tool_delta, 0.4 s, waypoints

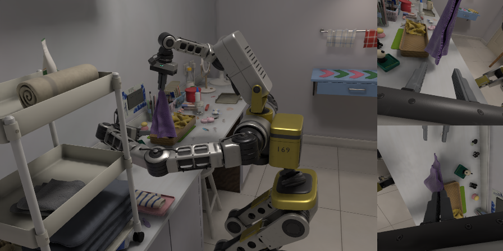R -143 381 1421, -20 98 9, -91 -22 36, 4. L -233 552 1328, 58 34 74, 79 -2 -61, 49. Base. Camera 1492, -2 37 93, 100 6 0

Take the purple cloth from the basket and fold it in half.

R500500500500500500503 L496483530495512505500 B500500500
